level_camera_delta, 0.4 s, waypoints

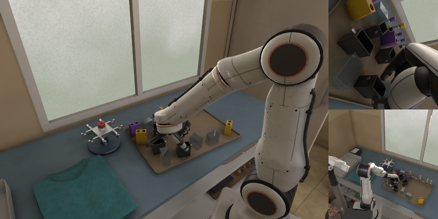R 94 635 747, 49 86 12, -25 0 97, 25, tips 21 35 176, 22 99 178, 9 62 105, -14 57 94, -30 56 85. Base. Camera 709, 1 52 85, 100 -1 0

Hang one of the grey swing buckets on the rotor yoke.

R500504499500500500497t501503500i500496500m500500500r500500499l500500500 B500500500
